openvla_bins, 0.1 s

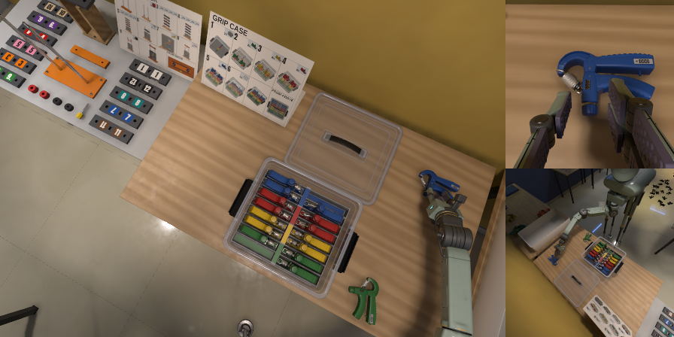R 671 97 1009, 35 -42 84, 88 46 -13, 36. Base. Camera 1090, 0 -24 -97

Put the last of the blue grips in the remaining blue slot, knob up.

130 127 137 128 128 128 77 128 128 128
